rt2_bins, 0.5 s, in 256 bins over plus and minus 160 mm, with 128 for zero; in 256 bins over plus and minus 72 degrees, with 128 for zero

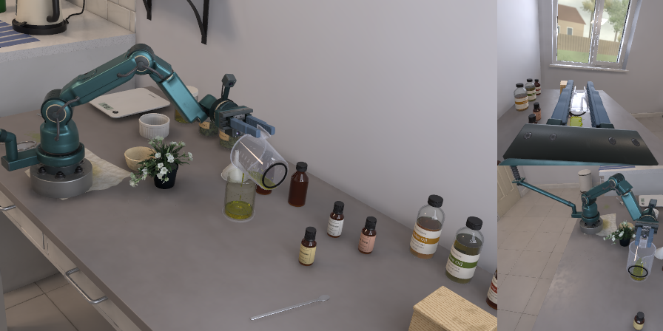R 416 261 1007, 98 -17 14, -17 -99 0, 26. Camera 1260 -626 1562, -62 63 -46, 67 73 9

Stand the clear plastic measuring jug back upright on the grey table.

0 154 123 114 133 157 128 255
